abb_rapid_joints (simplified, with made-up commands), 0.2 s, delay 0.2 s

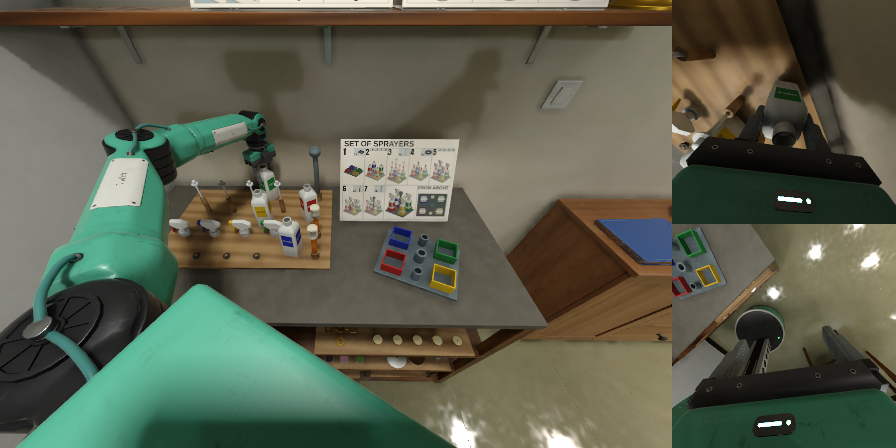R joints -9 129 26 112 131 -87 33, 452 -365 1293, 0 0 -100, 0 -100 0, 110. L joints 91 59 -104 52 -81 80 -105, 652 655 977, -1 0 -100, 99 -11 -1, 53. Torso joints 695. Base. Head 29 46. Camera 125 40 1487, 61 34 -72, 49 -87 0
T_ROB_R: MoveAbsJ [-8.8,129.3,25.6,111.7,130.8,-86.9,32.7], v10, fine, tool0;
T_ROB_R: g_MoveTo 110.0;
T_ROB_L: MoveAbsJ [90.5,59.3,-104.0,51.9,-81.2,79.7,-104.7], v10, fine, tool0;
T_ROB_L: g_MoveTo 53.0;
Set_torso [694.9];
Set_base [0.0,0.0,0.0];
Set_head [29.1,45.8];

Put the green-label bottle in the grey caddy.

T_ROB_R: MoveAbsJ [-8.7,129.3,25.5,111.7,130.8,-86.9,32.7], v10, fine, tool0;
T_ROB_L: MoveAbsJ [94.6,60.3,-103.3,54.6,-82.6,83.9,-103.0], v200, fine, tool0;
T_ROB_L: g_MoveTo 43.1;
